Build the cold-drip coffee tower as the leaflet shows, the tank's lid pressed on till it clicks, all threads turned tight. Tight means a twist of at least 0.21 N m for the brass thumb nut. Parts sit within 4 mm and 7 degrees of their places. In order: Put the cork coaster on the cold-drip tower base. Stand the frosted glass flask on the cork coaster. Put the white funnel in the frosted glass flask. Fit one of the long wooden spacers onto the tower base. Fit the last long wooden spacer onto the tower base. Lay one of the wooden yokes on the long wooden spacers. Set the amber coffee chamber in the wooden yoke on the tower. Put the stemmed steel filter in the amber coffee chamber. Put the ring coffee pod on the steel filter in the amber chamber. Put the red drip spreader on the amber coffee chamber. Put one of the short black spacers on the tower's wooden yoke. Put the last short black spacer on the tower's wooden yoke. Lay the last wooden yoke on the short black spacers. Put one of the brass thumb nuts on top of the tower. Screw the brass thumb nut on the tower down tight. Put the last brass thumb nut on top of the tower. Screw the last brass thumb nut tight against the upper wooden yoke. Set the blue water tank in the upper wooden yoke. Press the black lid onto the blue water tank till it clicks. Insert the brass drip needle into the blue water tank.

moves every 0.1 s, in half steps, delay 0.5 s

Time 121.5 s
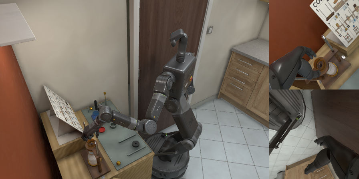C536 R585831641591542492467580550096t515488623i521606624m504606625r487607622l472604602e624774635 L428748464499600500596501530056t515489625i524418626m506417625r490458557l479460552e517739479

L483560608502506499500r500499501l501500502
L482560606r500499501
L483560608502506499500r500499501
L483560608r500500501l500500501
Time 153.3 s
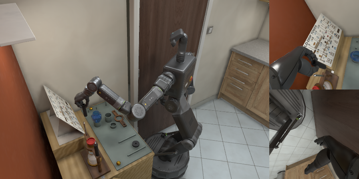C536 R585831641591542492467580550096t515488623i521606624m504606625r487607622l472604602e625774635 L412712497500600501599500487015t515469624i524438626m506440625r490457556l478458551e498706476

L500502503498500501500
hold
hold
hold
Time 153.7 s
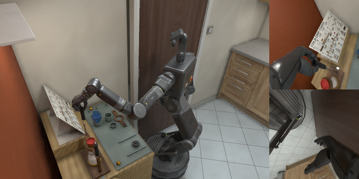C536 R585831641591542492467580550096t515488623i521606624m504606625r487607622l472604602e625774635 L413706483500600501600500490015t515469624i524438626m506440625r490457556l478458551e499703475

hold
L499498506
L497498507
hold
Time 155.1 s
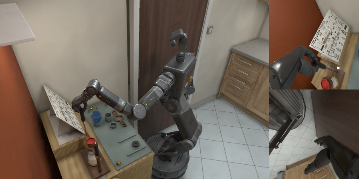C536 R585831641591542492467580550096t515488623i521606624m504606625r487607622l472604602e625774635 L413708482500600501600500491015t515469624i524438626m506440625r490457556l478458551e498705476

hold
hold
hold
L500506503
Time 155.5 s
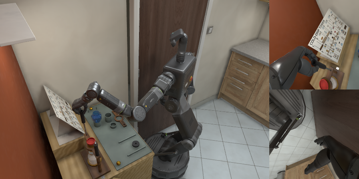C536 R585831641591542492467580550096t515488623i521606624m504606625r487607622l472604602e625774635 L413712482499600503600501491015t515469624i524438626m506440625r490457556l478458551e498709477

L500516503
L501536504t502483495i498511496m500506498
L501552504
L500570503
L500580503
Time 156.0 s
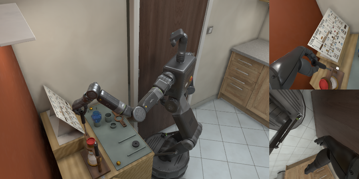C536 R585831641591542492467580550096t515488623i521606624m504606625r487607622l472604602e625774635 L412713481499600503600501491015t515469624i524438626m506440625r490457556l478458551e498711477

L498580504
L499576506
L500560503
L501546504
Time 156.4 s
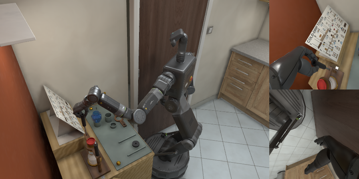C536 R585831641591542492467580550096t515488623i521606624m504606625r487607622l472604602e625774635 L413721482499600503600501491015t515469624i524439625m507440625r490457556l478458551e499716479

L500528503
L500520503
L500510503
hold
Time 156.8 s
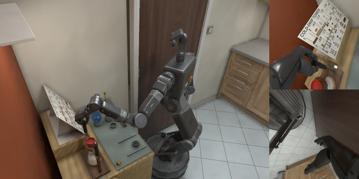C536 R585831641591542492467580550096t515488623i521606624m504606625r487607622l472604602e625774635 L413736482499600503600501491015t515469624i524439625m507440625r490457556l478458551e501728482

hold
L500496503t502488496i499508497m500504498
Lt501496499i499503499m500502499
Lt500501500i500499500m500499500
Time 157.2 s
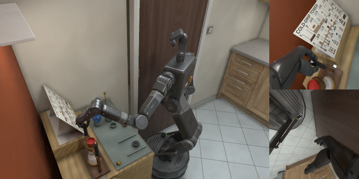C536 R585831641591542492467580550096t515488623i521606624m504606625r487607622l472604602e625774635 L413742481499600503600501491015t515469624i524439625m507440625r490457556l478458551e503732483

L498494504t500501500
L498484504t500501500i500498500m500498500
L500470503t500502500i500498500m500497500
L500448503t500505500i500494500m500493500r500501501l500501501
L501430504t500502500i500498500m500496500r500501502l501502502
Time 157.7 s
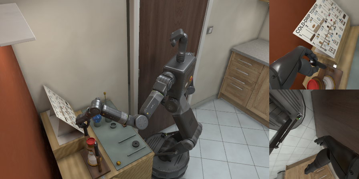C536 R585831641591542492467580550096t515488623i521606624m504606625r487607622l472604602e625774635 L413742481500600503600501491017t515470624i524438625m507440625r490457556l478458551e503732483

L501430504500498500500t500506500i500493500m500493500r500502506l501502505
L503442508t500510500i500490500m500489500r500500505
L512468521500494500500t500515500i500485500m500485500r500501503
L526490536500488500500t500517500i500483500m499483500r500500502l500500502
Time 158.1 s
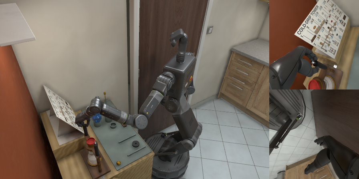C536 R585831641591542492467580550096t515488623i521606624m504606625r487607622l472604602e625774635 L412739481499600503600501491022t515473624i524436625m507436625r490457556l478458551e503731482

L545516556500482500500t500518500i500482500m499483500r500500502
L559530573499480498500t500518500i500482500m500483500r500500502l500500502
L568542584499478498500t500515499i500484499m500484500r500500502e536568516
L569548590499476498500t500509499i500491499r500500502l500500502e539564517
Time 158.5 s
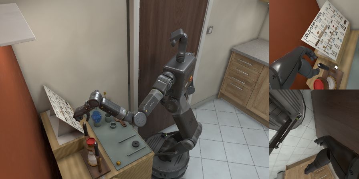C536 R585831641591542492467580550096t515488623i521606624m504606625r487607622l472604602e625774635 L413727482499600503600501492041t515481625i524426626m507425625r490459561l479461556e500724481

L572552591499474498500
L571554589499474498500r500501501
L569554590499476498500r500501501e539530499
L569554590502476499500e539498475
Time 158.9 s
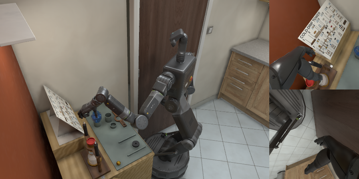C536 R585831641591542492467580550096t515488623i521606624m504606625r487607622l472604602e625774635 L422730493499600502600501504087t515504625i524402626m506403626r490459564l478461558e503732483

L569556590500476497500e527470459
L567558590500476497500e507456461
L561564592499476498500e480442468
L553570592502476499500e458444486
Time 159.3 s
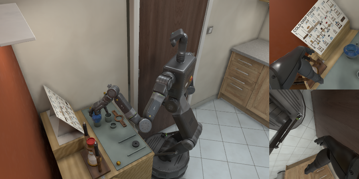C536 R585831641591542492467580550096t515488623i521606624m504606625r487607622l472604602e625774635 L436740510498600501598501521096t515510624i524396625m506396625r490459565l478461559e510743486

L547576590502474499500e449486522
L539578585502474499500
L530578584502478499500e465562572
L524576581500482497500e454528560
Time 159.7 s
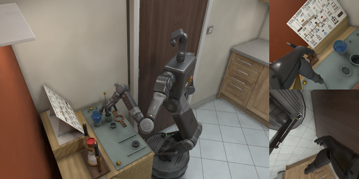C536 R585831641591542492467580550096t515488623i521606624m504606625r487607622l472604602e624774635 L449752527499600500593501536096t515510624i524396625m506396625r490460566l478461559e515740481

L517580576499482498500e442502556
L510588576499482498500e444504562
L505594575499482498500e463530573
L502594575500484500500e485550579
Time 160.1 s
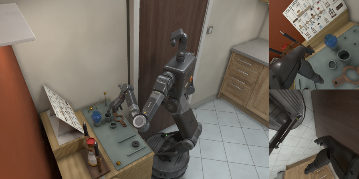C536 R585831641591542492467580550096t515488623i521606624m504606625r487607622l472604602e624774635 L458767544499600501586501552096t515510624i524396625m506396625r490460566l478461559e507737484

L500578562500486500500e503550569
L500562549500488500500e507540554
L500536532
L502520516
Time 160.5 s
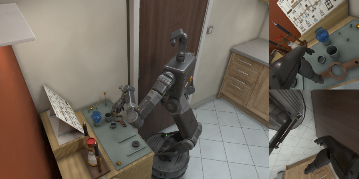C536 R585832641591542492467580550096t515488623i521606624m504606625r487607622l472604602e624774635 L461783559499600500578501562096t515510624i524396625m506396625r490460566l478461559e497741496

hold
hold
hold
hold
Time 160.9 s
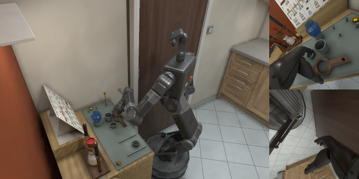C536 R585831641591542492467580550096t515488623i521606624m504606625r487607622l472604602e624774635 L461798570499600499572501569096t515510624i524396625m506396625r490460566l478461559e496750510

L500498503500498500500
hold
Le512514503
Le525524504
Le526526506
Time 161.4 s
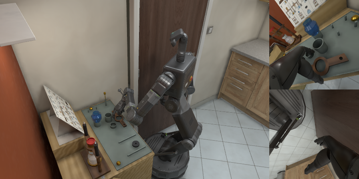C536 R585831641591542492467580550096t515488623i521606624m504606625r487607622l472604602e624774635 L461799571499600500572501569096t515510624i524396625m506396625r490460566l478461559e496752512

hold
hold
hold
L498510501t500496501i500503501m500502500
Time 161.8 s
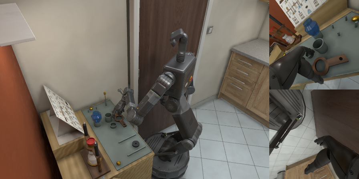C536 R585831641591542492467580550096t515488623i521606624m504606625r487607622l472604602e624774635 L461799571499600500571501570096t515510624i524396625m506396625r490460566l478461559e497753512

L500520500t500495501i500501500m500501500
L500536500502502499500t500488502i499504501m500504500r500500499l501500499
L500546500t500499500i500502500r500500501l501500500
L500542500t500495501m500503500r500500499
L500532500t500502499i500495498r500500501
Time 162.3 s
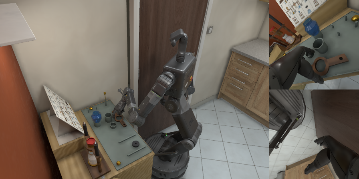C536 R585831641591542492467580550096t515488623i521606624m504606625r487607622l472604602e624775635 L461799571499600500572501570096t515510624i524396625m506396625r490460566l478461559e500756513

L498516501t500495499i500499498m500507500
L500508503t500492499i500504498m500512500
L500502503t500490500m500512500
Lt500501500i501508499m500499500
